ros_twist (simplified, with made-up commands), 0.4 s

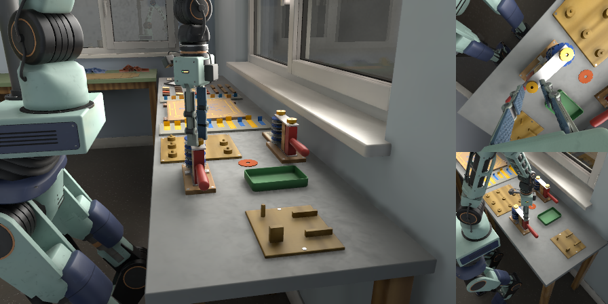R 332 7 133, 0 0 -100, 49 87 0, 41. Base. Camera 268 -857 384, 15 93 -33, 99 -16 -1

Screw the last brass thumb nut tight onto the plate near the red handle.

twist: {linear: {x: 0.000, y: 0.000, z: 0.000}, angular: {x: 0.00, y: 0.00, z: -0.03}}
gripper: {position: 0.018}
cmd_vel: {linear: {x: 0.000, y: 0.000}, angular: {z: 0.000}}
